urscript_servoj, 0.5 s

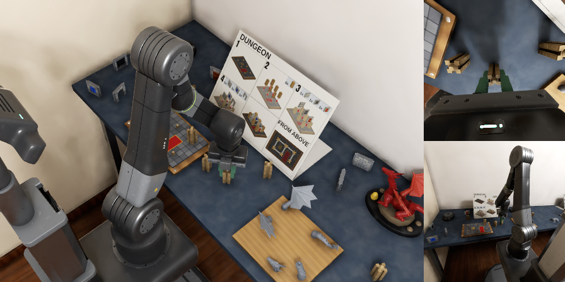R joints -11 29 118 0 33 -26, 389 -2 44, 0 0 -100, 61 -79 0, 23. Torso joints 416. Base. Camera -191 -606 1271, 40 47 -79, 75 -66 -1
servoj([-0.1918, 0.5096, 2.0513, 0.0003, 0.5816, -0.4605])
rq_move(201)
set_torso([0.416])
set_base([0.000, 0.000, 0.0000])

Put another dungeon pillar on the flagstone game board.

servoj([-0.3411, 0.2570, 1.9815, -0.0016, 0.9021, -0.1339])
rq_move(254)
set_base([0.000, 0.000, 0.0002])
